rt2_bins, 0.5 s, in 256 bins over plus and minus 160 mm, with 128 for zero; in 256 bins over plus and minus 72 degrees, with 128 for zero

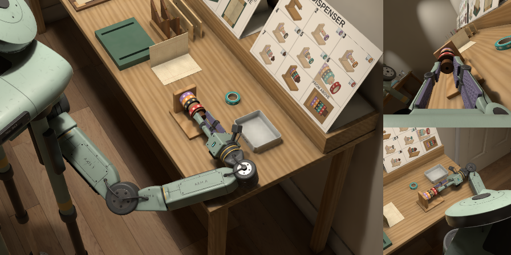R 527 -357 75, 40 92 0, 73 -32 -60, 27. Base. Camera -532 -1113 1571, 52 39 -76, 59 -80 -1

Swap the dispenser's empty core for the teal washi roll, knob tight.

0 128 128 128 158 187 137 176 128 128 128
